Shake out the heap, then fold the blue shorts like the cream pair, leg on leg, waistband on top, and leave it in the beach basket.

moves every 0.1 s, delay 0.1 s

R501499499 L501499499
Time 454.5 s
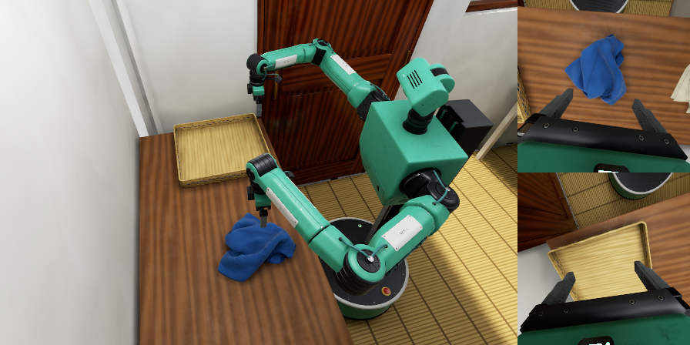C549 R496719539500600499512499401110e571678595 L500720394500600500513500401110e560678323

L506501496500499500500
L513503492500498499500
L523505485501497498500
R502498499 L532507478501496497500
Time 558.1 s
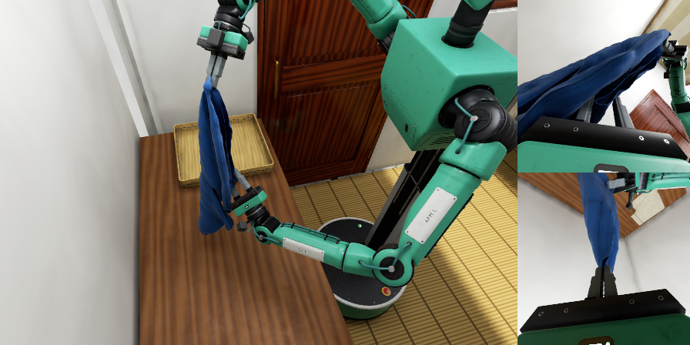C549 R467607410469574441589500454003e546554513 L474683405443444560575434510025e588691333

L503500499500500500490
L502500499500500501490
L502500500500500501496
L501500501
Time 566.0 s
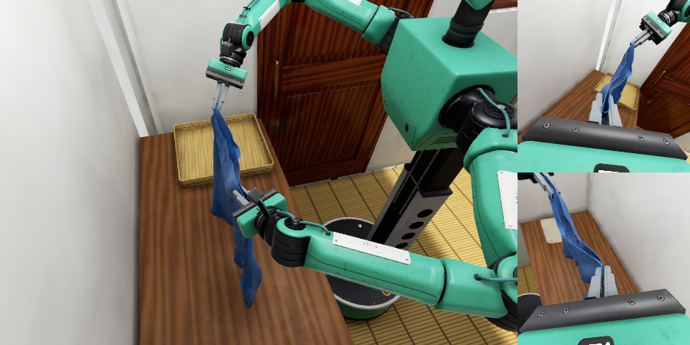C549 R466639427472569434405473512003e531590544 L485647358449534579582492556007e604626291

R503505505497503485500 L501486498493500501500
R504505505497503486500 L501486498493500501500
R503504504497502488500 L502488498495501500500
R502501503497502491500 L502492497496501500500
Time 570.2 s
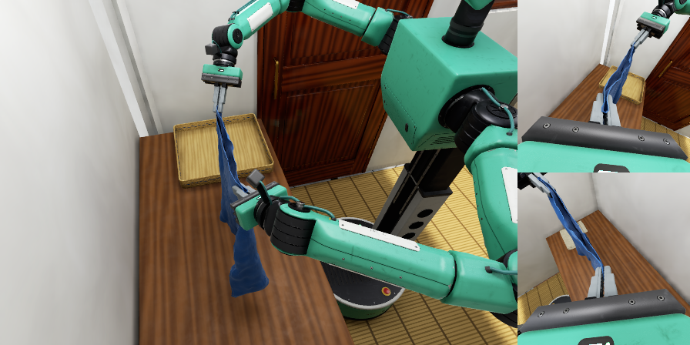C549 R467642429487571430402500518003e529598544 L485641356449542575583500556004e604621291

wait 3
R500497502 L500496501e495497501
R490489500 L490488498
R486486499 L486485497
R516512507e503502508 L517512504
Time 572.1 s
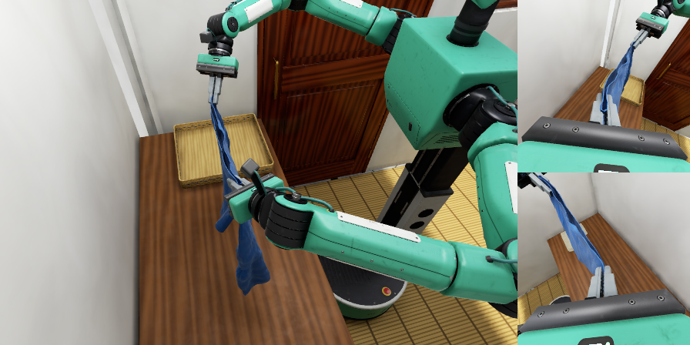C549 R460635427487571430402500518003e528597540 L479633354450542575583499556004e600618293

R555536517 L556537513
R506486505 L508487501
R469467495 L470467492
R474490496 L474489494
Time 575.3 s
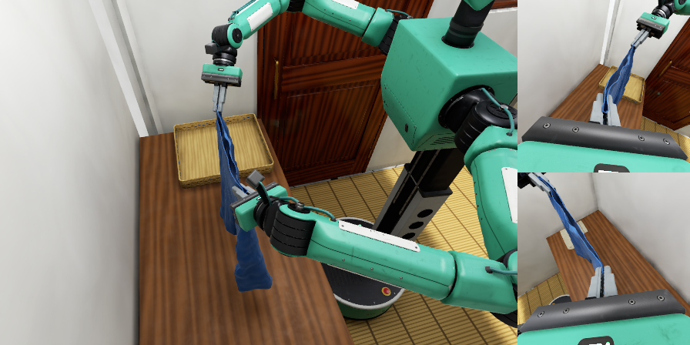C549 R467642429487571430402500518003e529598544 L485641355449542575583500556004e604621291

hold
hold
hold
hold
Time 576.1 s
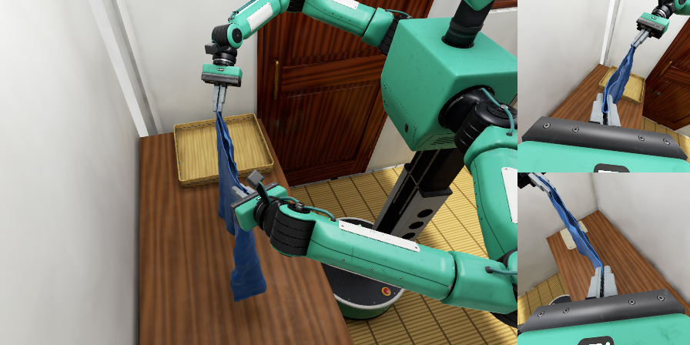C549 R467642429487571430402500518003e529598544 L485641355449542575583500556004e604621291

hold
hold
hold
hold
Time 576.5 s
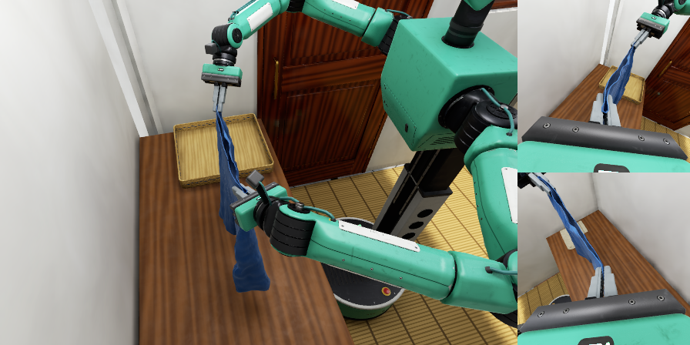C549 R467642429487571430402500518003e529598544 L485641355449542575583500556004e604621291

hold
hold
hold
hold
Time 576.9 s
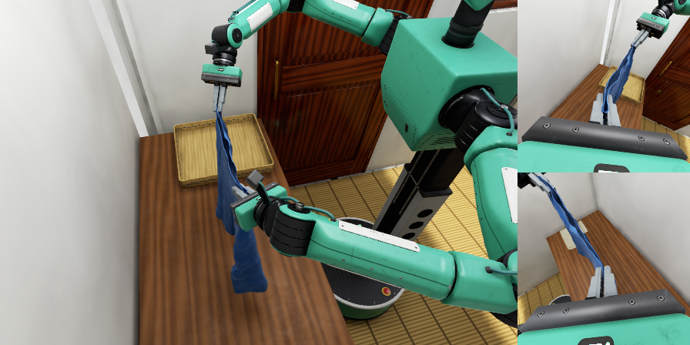C549 R467642429487571430402500518003e529598544 L485641355449542575583500556004e604621291

hold
hold
hold
hold
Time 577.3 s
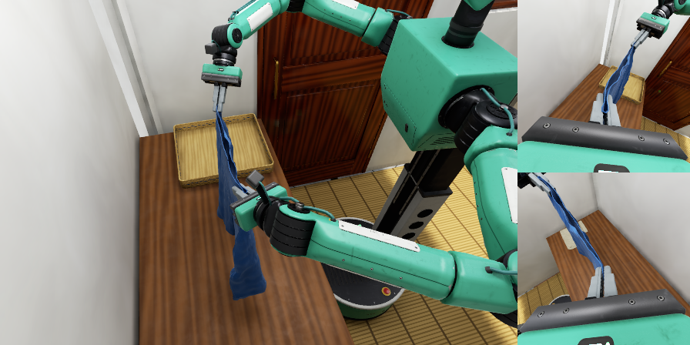C549 R467642429487571430402500518003e529598544 L485641355449542575583500556004e604621291

hold
hold
hold
hold
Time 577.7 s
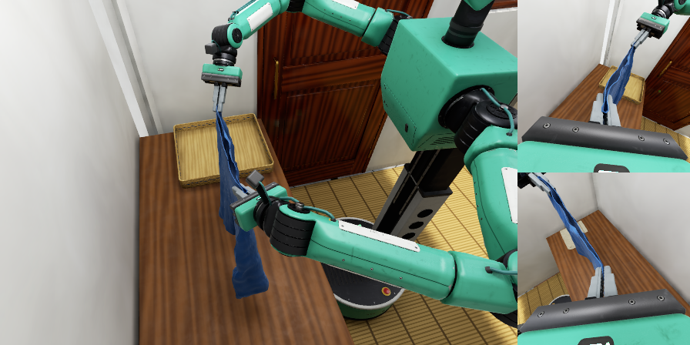C549 R467642429487571430402500518003e529598544 L485641355449542575583500556004e604621291

hold
hold
hold
hold
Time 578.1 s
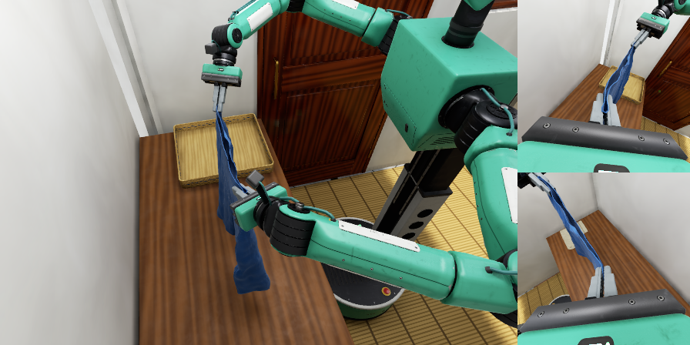C549 R467642429487571430402500518003e529598544 L485641355449542575583500556004e604621291

hold
hold
hold
hold
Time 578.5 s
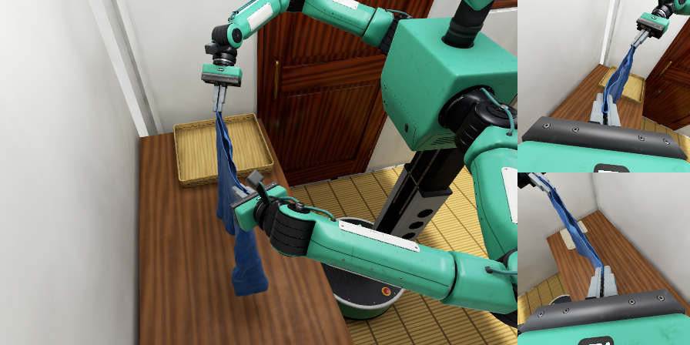C549 R467642429487571430402500518003e529598544 L485641355449542575583500556004e604621291

hold
hold
hold
hold
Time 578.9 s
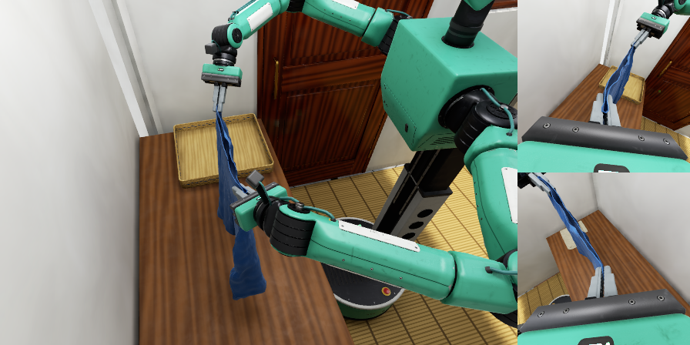C549 R467642429487571430402500518003e529598544 L485641355449542575583500556004e604621291

hold
hold
hold
hold
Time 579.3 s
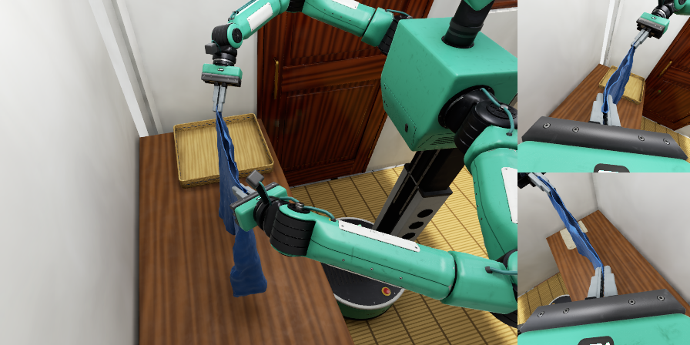C549 R467642429487571430402500518003e529598544 L485641355449542575583500556004e604621291

hold
hold
hold
hold
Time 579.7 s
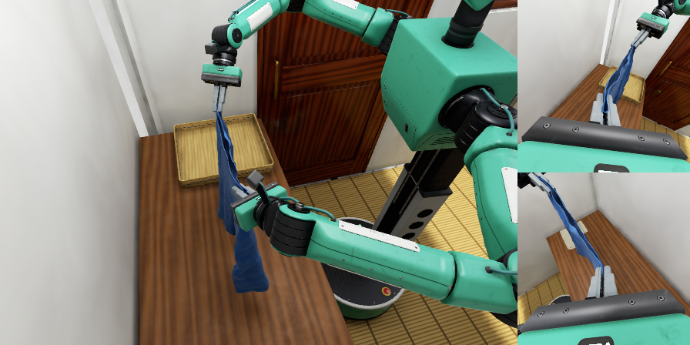C549 R467642429487571430402500518003e529598544 L485641355449542575583500556004e604621291

hold
hold
hold
hold
hold
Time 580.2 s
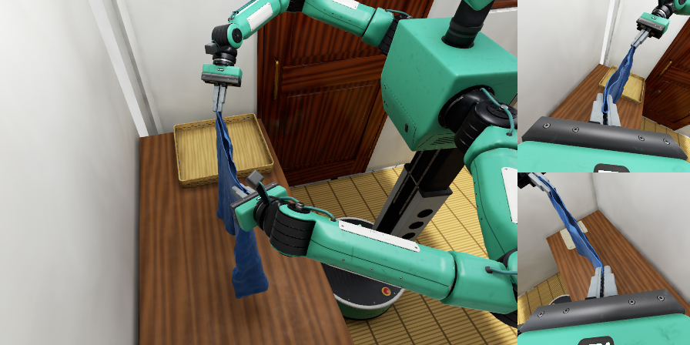C549 R467642429487571430402500518003e529598544 L485641355449542575583500556004e604621291

hold
hold
hold
hold
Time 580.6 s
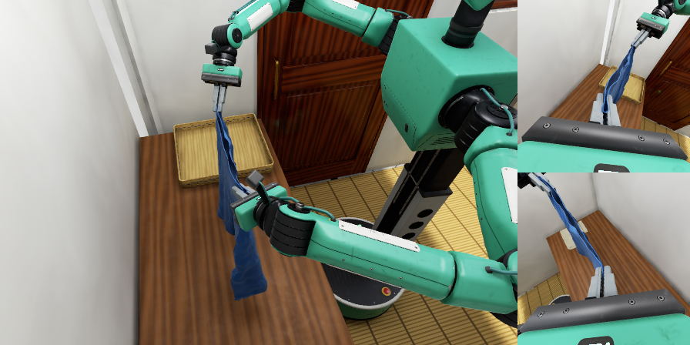C549 R467642429487571430402500518003e529598544 L485641355449542575583500556004e604621291

hold
hold
hold
hold
hold
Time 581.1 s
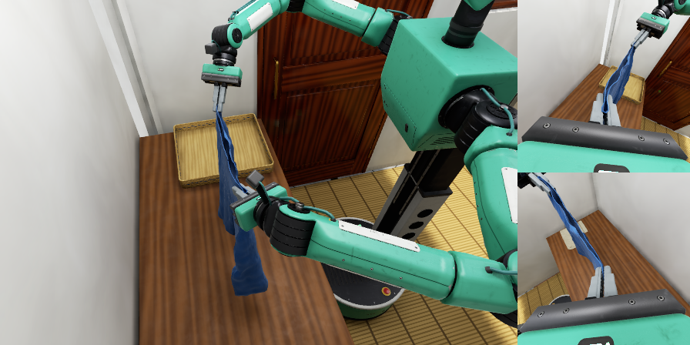C549 R467642429487571430402500518003e529598544 L485641355449542575583500556004e604621291

hold
hold
hold
hold
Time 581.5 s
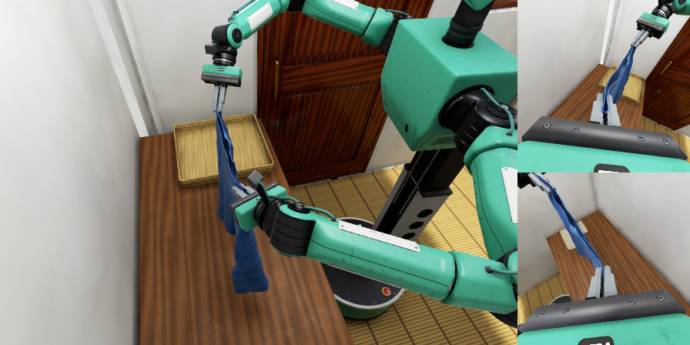C549 R467642429487571430402500518003e529598544 L485641355449542575583500556004e604621291

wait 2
R499499502 L501499500
R489498499499502502500e496502491 L491499496498498502500e491497503
R477496494497504505500e494502485 L478500491497497503500e482497507
R462496490497505506500 L463500486496497504500e471498512
R451498487497506506500 L453502484496497504500
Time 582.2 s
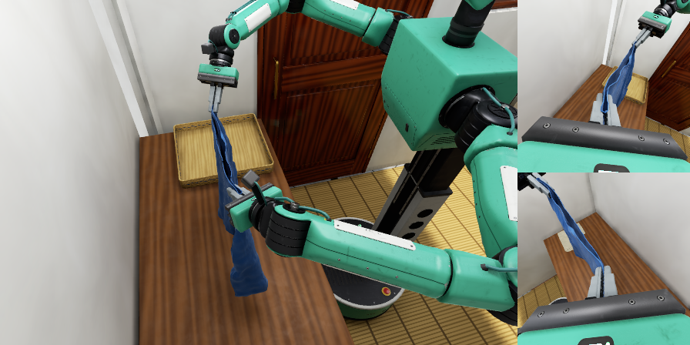C549 R460641427482568429402496521003e527599539 L479640353447543573582503558004e598620293

R445500486496506507500 L447503482496496504500
R445503486496506507500 L447506482496496504500
R449507487496506507500 L451510483495496504500
R455513489497506507500e492525455 L457516484495496504500
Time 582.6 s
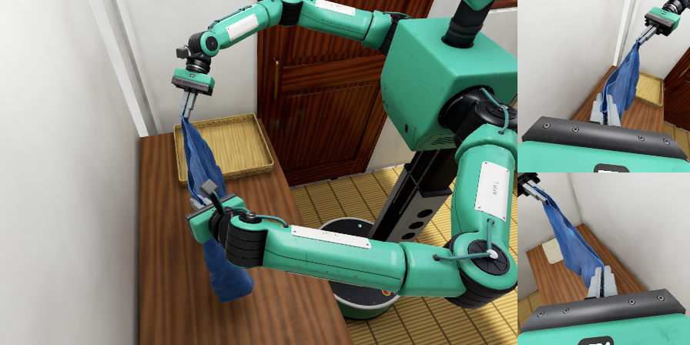C549 R438642419472563427405490528003e522608522 L456642346442543569579510560004e581622303

R467524492497506507500e495526465 L468528487496496505500
R479535495497506508500e496529478 L480539490496497505500
R497551501500501508500e498534496 L499554496493500505500
R513562507503496509500e501536510 L515564502491503506500
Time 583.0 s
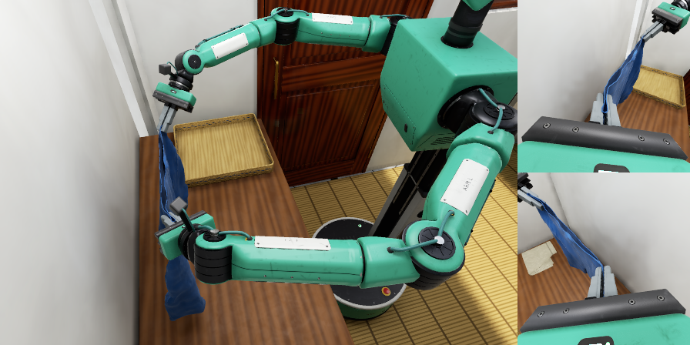C549 R425652415463557427408484534003e521615514 L444653341437543565576517562004e573627309

R528571511505494510500 L530572506490505507500
R539575513506493510500 L540576508490506506500e523534490
R547576514507492510500 L548578510490507506500e528531489
R551574515507492509500 L552576512490507506500
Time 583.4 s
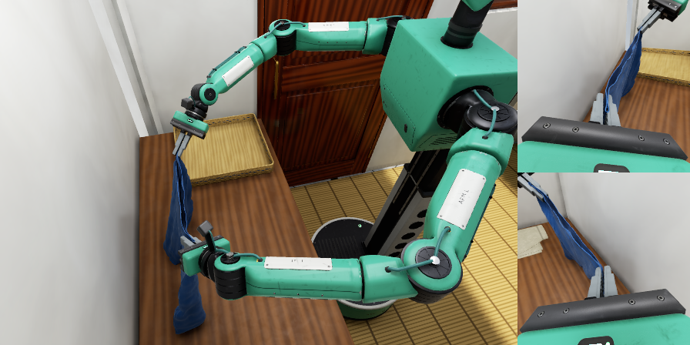C549 R436684418461557428408468524003e522631525 L455685344438546563578533553004e583643304

R554571516506492509500 L554573512489507506500
R556567516506492509500 L555568512489507506500
R556563514506492509500 L555562513490506506500
R555558514506492508500e493481477 L553558512491506506500
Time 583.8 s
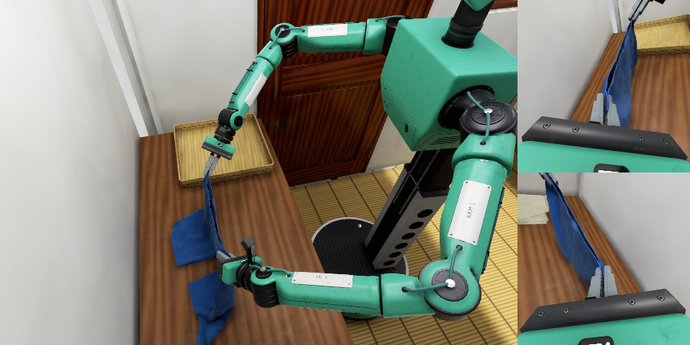C549 R454710423462558428411457513003e523634531 L473711349440550563580545541003e593652301

R554554515506493508500e496497481 L553556511490506506500
R554556516506493508500e502523498 L554557512490507507500
R553555517507493509500e506538508 L555556514490507507500
R553555518507492509500e511547516 L556554514490507506500
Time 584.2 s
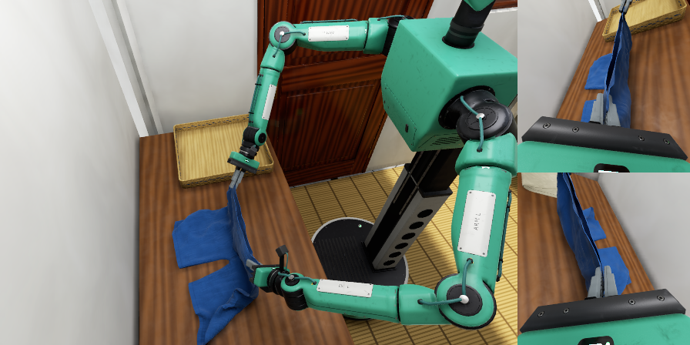C549 R478737429462560429417444497003e523636526 L496738354441553561578558525003e609665300

R554552517506492509500e515551519 L555552514489506506500
R553549516506493509500e519552520 L554550512489506506500
R552547515506493509500e521550518 L554548512489507507500
R550543514506492510500e524548518 L553544512490507507500e540531515
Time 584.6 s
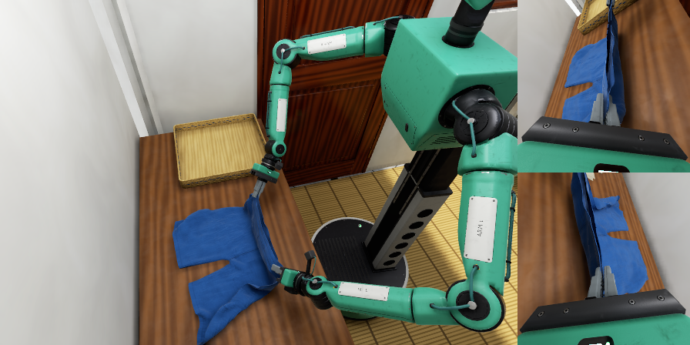C549 R500759435462561430426435483003e530656533 L517760360442556559574567509003e622675303

R549539515506492510500e525544517 L552540512490506506500e545533518
R549535515507492509500e526539516 L551536511489506506500e547530520
R546529515506493509500e524533514 L548529511489507507500e545524521
R544524514506493509500e523528512 L545523511490507507500e544520521
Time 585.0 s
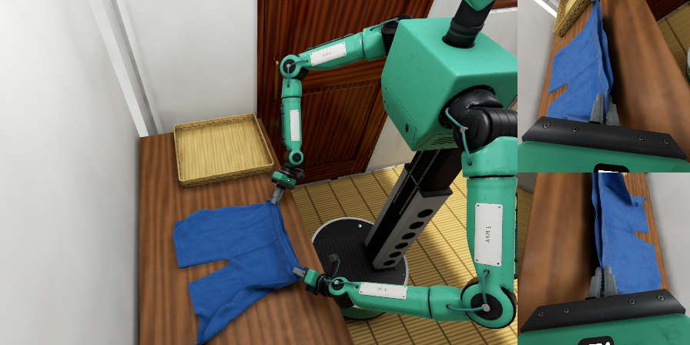C549 R517773439462562431436429471003e537669538 L535774364443559557569573494003e636685309

R541518513506492509500e521523513 L542517509490506506500e542514519
R539513513507492509500e518518511 L540513508489506506500e539510517
R535508511506492509500e514513509 L536508507489507507500e535505514
R531506511506493509500e513511509 L531505507489507507500e527500508
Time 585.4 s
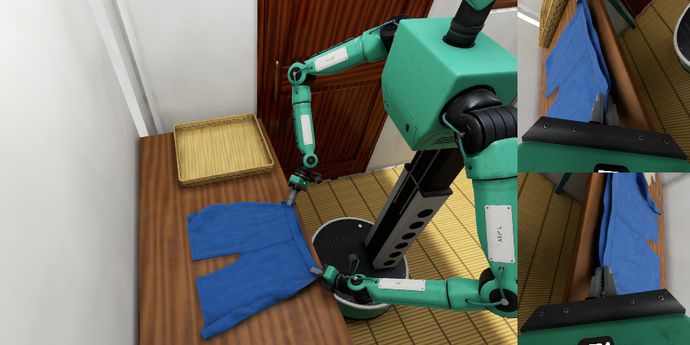C549 R536782444462564433451425456003e547680544 L554783369443562554560577476003e657692319

R524503509506493510500e513510509 L525502505490506507500
R519502508506493509500e512508509 L520501503490506506500e515496502
R511500505504495506500e507504506 L513500501492504504500e510497501
R505499504502498503500e503502503 L506499500496502502500e504498499
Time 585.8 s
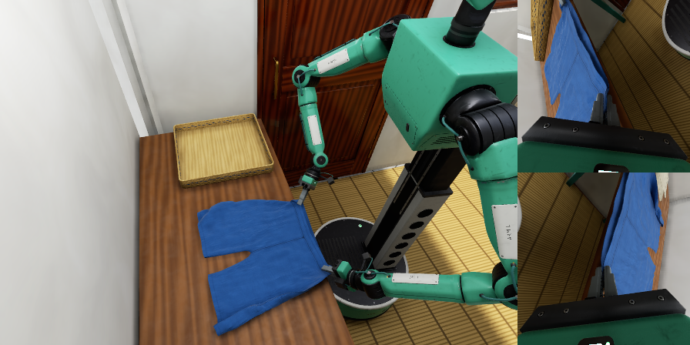C549 R545784447461564434464423447003e551683547 L562785371442563551551577462003e663692321

Re500500501
R499499502
hold
hold
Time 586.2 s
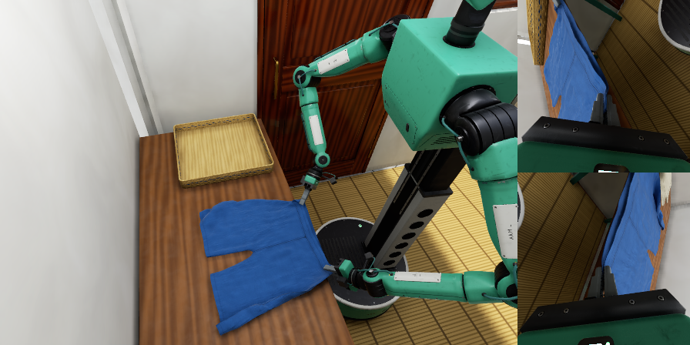C549 R547784447461564434467423445003e552683547 L563785372442564551549577459003e665692321

hold
hold
R500499503500500500513 L501498498499500500513
R500499504500500500525 L502498497499500501525e505501503
R501499505 L503497497e510503509
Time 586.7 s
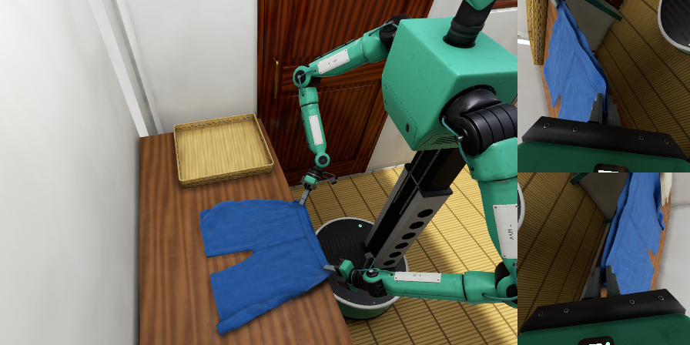C549 R547785447461564434467424445020e552683547 L564785371442564550549577458016e665692321

R502498504 L504498499e513506513
R502499503 L502498500500500500500e513509517
Le514512523
Le514513527
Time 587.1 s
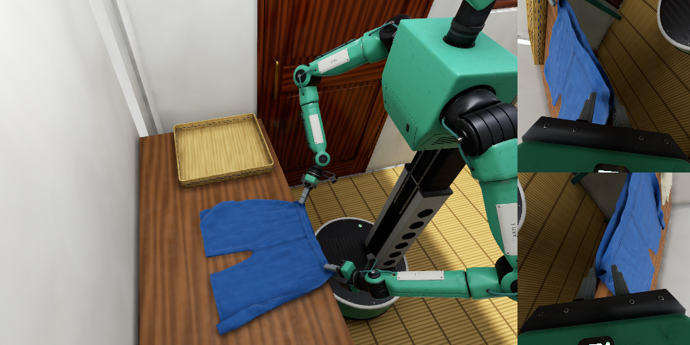C549 R547784449461564434467423445028e552683549 L564785370442564550549577458028e671696329

R501499500 Le514514530
Le513515532
R501499501 L501499500e510513530
R504499507 L505498496e501495492
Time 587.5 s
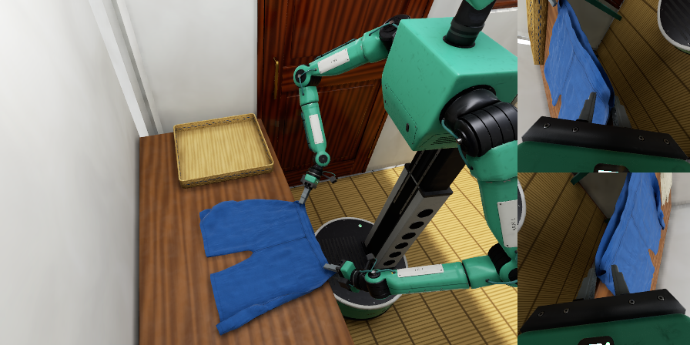C549 R547784449461564434467423445028e552683549 L565785370442564550549577459028e676701341

R509498514 L513498490499499499500e496477462
R514496521e515499524 L514499488e497478465
R517493526e521498532
R513494523e517498525 L503499500
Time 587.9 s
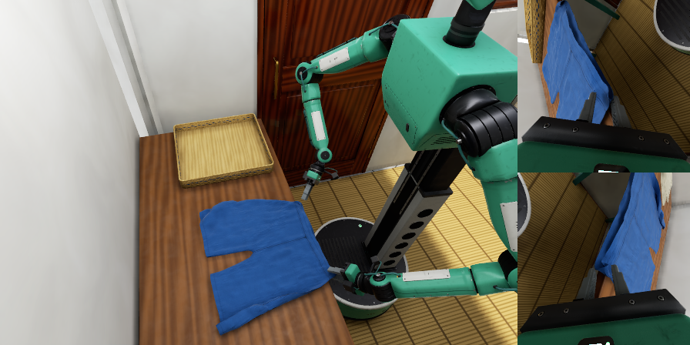C549 R552783456461565434467424444028e557682557 L569785367442565549550576458028e676695331

R506496512
hold
hold
hold
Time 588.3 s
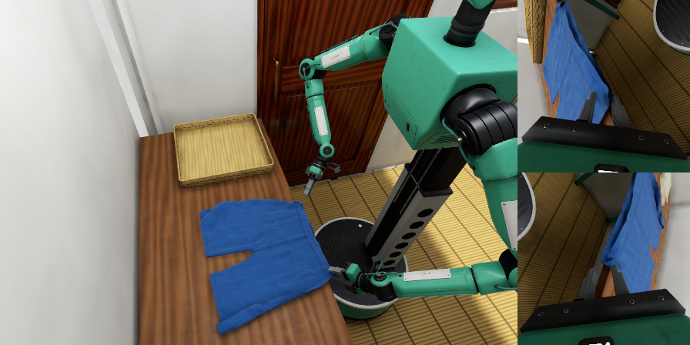C549 R553782459461564434467423445028e559682560 L569784367442565549550576458028e676695331

hold
hold
R501500500
hold
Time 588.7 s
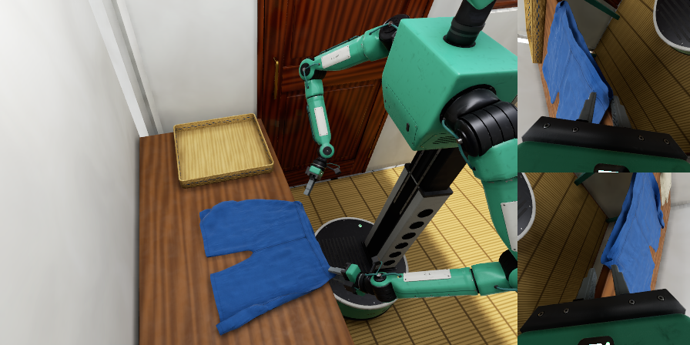C549 R553782459461564434467423445028e559682560 L569784367442565549550576458028e676694331

R500500499
hold
hold
R502490500499498500500 L505497498497502499500
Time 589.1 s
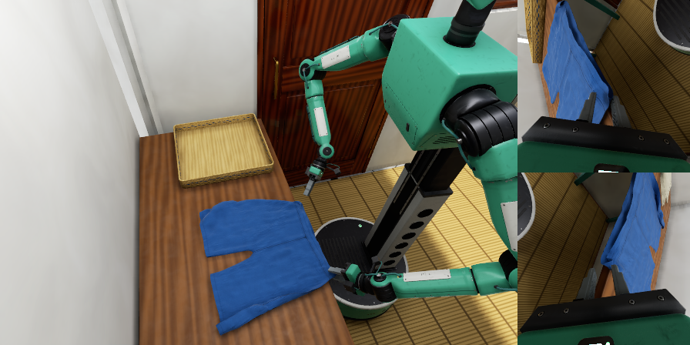C549 R553782459461564434467423445028e559682560 L569784367442565549550576458028e676694331

R502479499497496498500 L510494495493504497505
R500467499495493497500 L513488491490506496500
R499459498494490496503 L512483490488508495500
R499455498494489496500 L507476491488508496500
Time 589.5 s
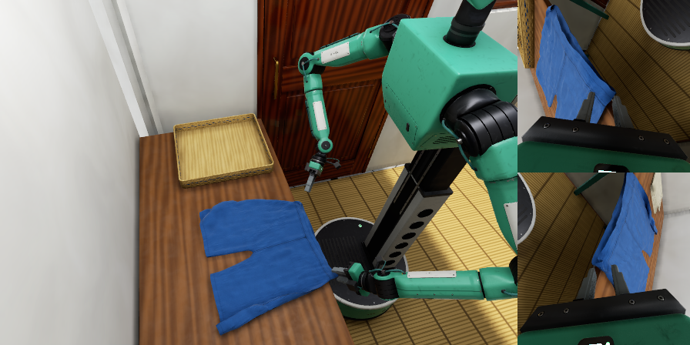C549 R553770458470562427469421446031e557674566 L573780364450574545550567445033e675687321

R498457498495489497500 L501470493490506496504
R497460498496488498500 L495464495491505497500
R496463498497488499503 L491459495491505497500
R494465498498488500500 L488456495492505497500e493490487
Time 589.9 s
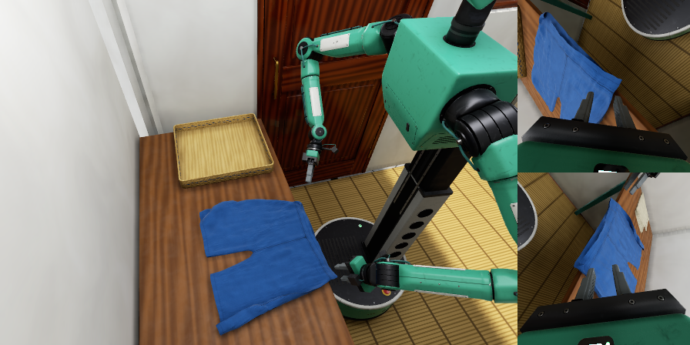C549 R552754457485558420475420446034e555662573 L571766361457582537548556432037e675680315

R494468498499488500500 L486457495492505497504e488491486
R492469497500488501500 L485461494492505497500e484492485
R489469497501488502500 L485464493493505497500e481492486
R487469497502488503500 L484466493494504497500e479493486
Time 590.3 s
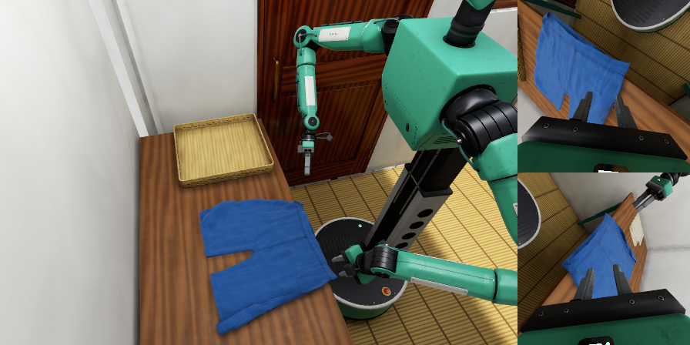C549 R548741456498558419486419443034e550651574 L565750358463588531545546423041e669677310

R485470497502488504504 L483467493494504498503e477493487
R483472496503488505500 L482469493494503498500e476495488
R480472496505488506500 L481469493495504498500e474496489
R478473496506488506500 L479470492495504498500
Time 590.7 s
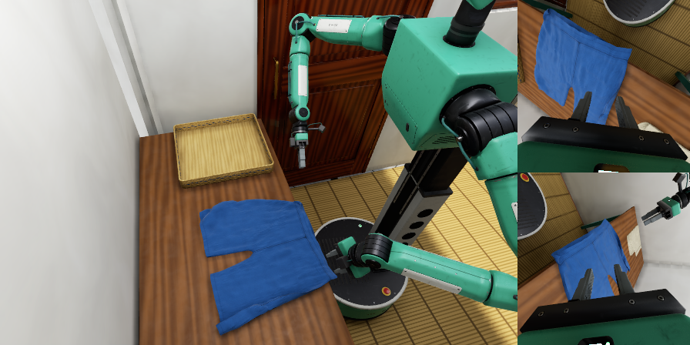C549 R540729455508562422502422438038e543637571 L557736355468591525542537417044e660674304

R475473496507489507503 L477470491494504498504
R473475496508490508500 L475470491494503498500
R471476496509491508500e484465480 L474470491494503498500
R468476495510492508500e487471479 L473471491495503498500
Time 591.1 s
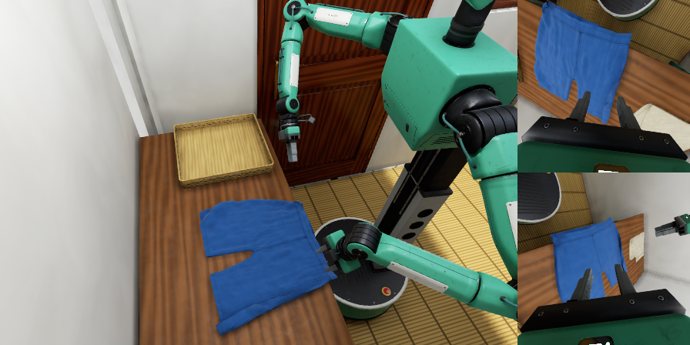C549 R530720453511570430517429432041e537625565 L548726352471594519540530413048e650673302

R466477495511492509500e490476483 L472472491495504498504
R464478495512493509500e491483483 L470472490494504498500
R462480496513495508504e490484479 L469474490494504498500
R459480495513497509500e490486478 L467474490494503498500
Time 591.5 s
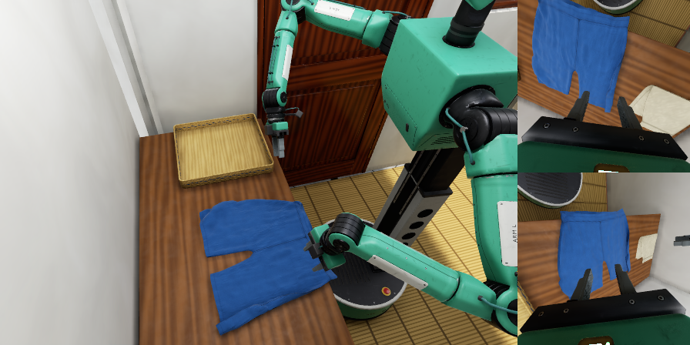C549 R513709451508584446534447423045e532613556 L534713347476596512535521409052e631675302

R457481495514498509500e489485473 L466475489494503498503
R456483495515500508500e488481467 L464476489494504498500
R454483494515502508500e488477461 L463477488494504498500
R452485494515504508500e489480458 L462478488494503498500
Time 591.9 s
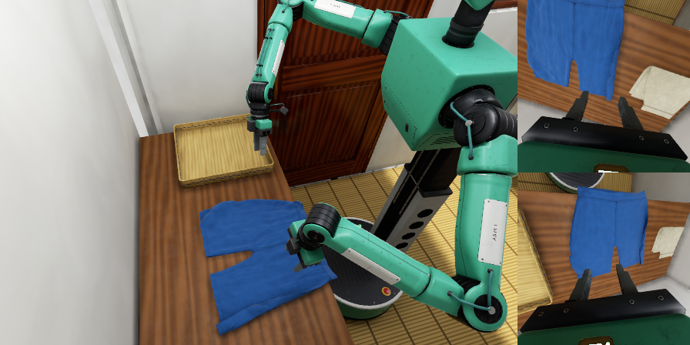C549 R494702448498593464540468414045e527604543 L519703342480598505531512406055e613675305

R450485494516505507504 L461479488494503498504
R449486494516508506500e489498456 L459480488494504499500e456485509
R449488495515510506500 L459482487494504499500e458479507
R457491496512510505500 L465484490495503499500e465481507
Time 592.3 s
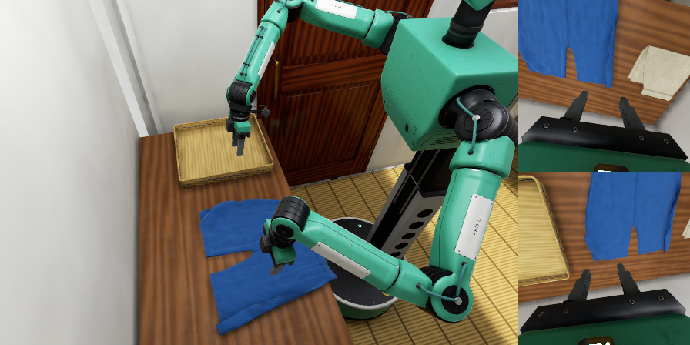C549 R472696445487598487532492406049e523601525 L501696336483598498526503404059e595669308

R469494498508508504500 L476489493497501499500e474485506
R485496500504505503500 L489494497498501500500e486492504
L498496500e494497502
R501498502 Le497500502
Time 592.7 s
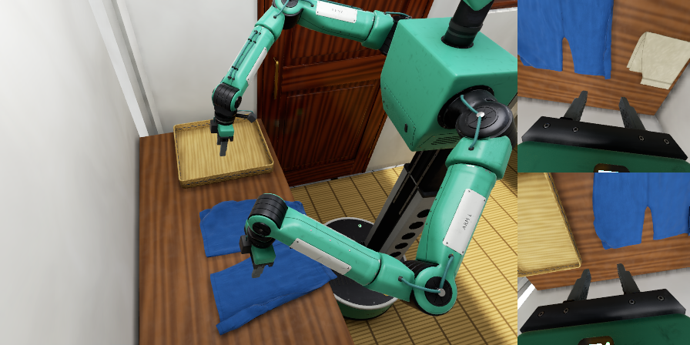C549 R464695444483598496525500403049e523601517 L494693333484599496524500403059e589665309

R501500502500500500500
R501500501
hold
hold
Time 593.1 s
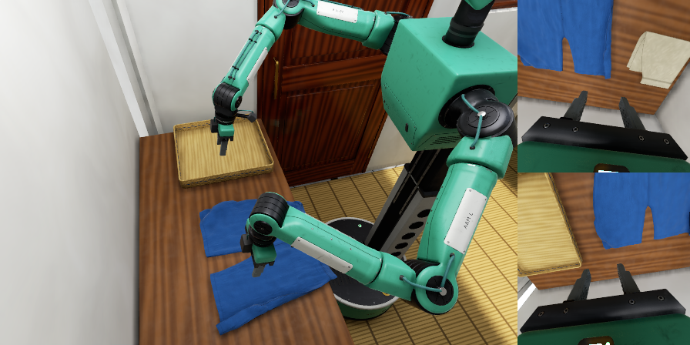C549 R464695444483598496524500403049e523601516 L494693334483599495524500403059e589665309

hold
hold
R502498503
hold
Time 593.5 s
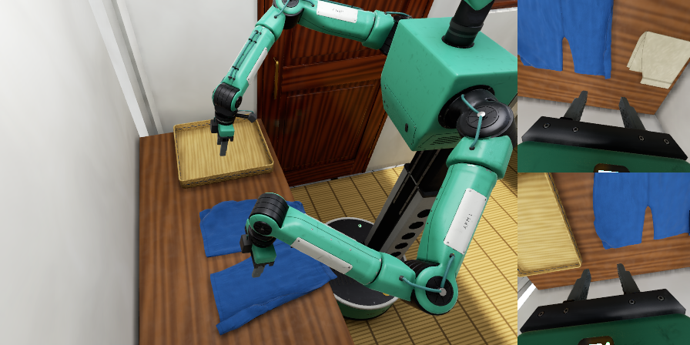C549 R464695444483598496524500403049e523601516 L494693334483598496524500403059e589665309

R501499502
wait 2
R501500501 L501500501
R501503501e499510499 L501503501e497504502
R501509502e499516499 L501508501e497510502
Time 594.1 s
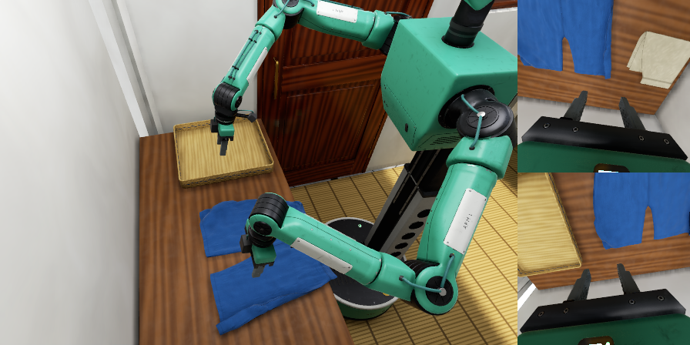C549 R464695444483598496524500403049e522602517 L494693334483598496524500403059e589665309

R501515502e499520499 L501513502e496516502
R501518501e499523498 L501518502e497519502
R502522501e499525497 L501522501e498521502
R502525501e499527497 L501525501e498522502
